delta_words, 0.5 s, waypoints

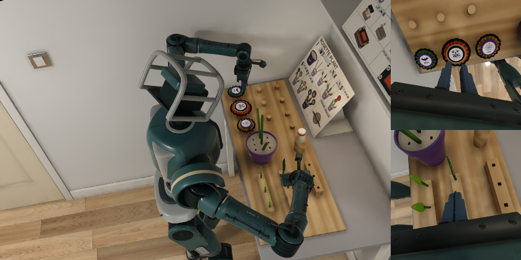R 238 1483 965, -9 79 61, 99 0 14, 1. L 88 1408 1441, 0 100 0, -29 0 -96, 18. Base. Camera 1609, -8 76 64, 99 10 0

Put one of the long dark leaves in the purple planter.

R right 2 up 28 away 8 close 1 L near 1 tipaway 0 B500500500
